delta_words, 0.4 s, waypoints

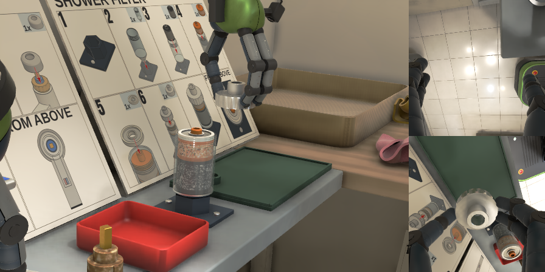R 55 184 963, 5 100 -5, 65 -8 -76, 50, tips 0 -35 145, 12 33 146, -12 32 146. L -159 203 348, -17 99 -1, 65 12 75, 126, tips 0 75 145, 12 -74 147, -12 -74 147. Base. Camera 1179, 1 25 97, 100 -5 0

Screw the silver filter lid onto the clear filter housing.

R left 33 up 3 near 82 tipnear 1 ccw 19 close 15t500522494i500482496m500483496 L right 0
